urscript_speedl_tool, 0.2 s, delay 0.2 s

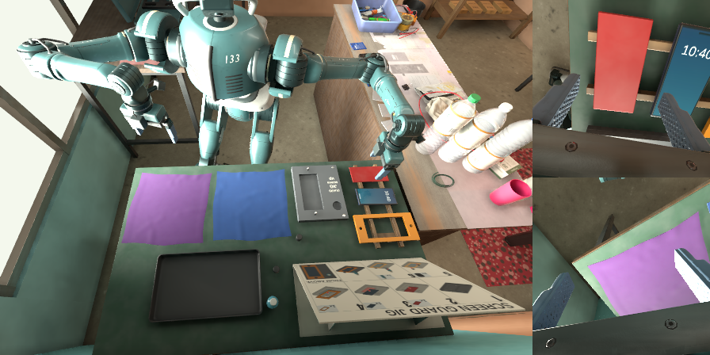R -327 619 498, 0 100 0, 97 0 -24, 110. L 419 712 458, 0 100 0, -3 0 -100, 86. Base. Camera 798, 3 87 49, 100 -4 0

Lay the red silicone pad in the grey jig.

speedl(in_tool([0.000, 0.000, 0.000, 0.00, 0.00, 0.00]), a=5) # right
rq_move(0) # right
speedl(in_tool([0.000, 0.000, 0.000, 0.00, 0.00, 0.00]), a=5) # left
rq_move(56) # left
set_base([0.000, 0.000, 0.00])
